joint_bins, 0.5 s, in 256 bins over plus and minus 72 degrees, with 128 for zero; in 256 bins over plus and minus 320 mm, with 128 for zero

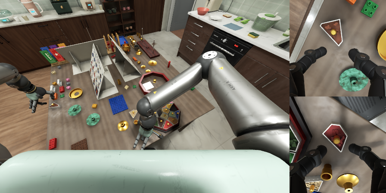R joints 87 5 -116 124 -68 -17 55, 279 -10 76, -2 1 -100, -87 49 2, 36, tips 0 -28 145, 23 98 133, 0 26 146, -23 103 129. L joints 94 66 -125 53 -58 11 -135, 505 717 108, 10 15 -98, 80 -60 -2, 36, tips 0 28 145, 23 -98 133, 0 -26 147, -23 -103 129. Torso joints 785. Base. Head 0 56. Camera 126 4 720, 56 0 -83, 0 -100 0

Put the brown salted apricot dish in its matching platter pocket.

128 128 128 128 128 128 128 73 128 128 128 128 128 128 128 128 128 128 128 128 115 120 126 109 139 141 121 74 128 128 128 128 128 128 128 128 128 128 128 128 128 128 128 128 128 128
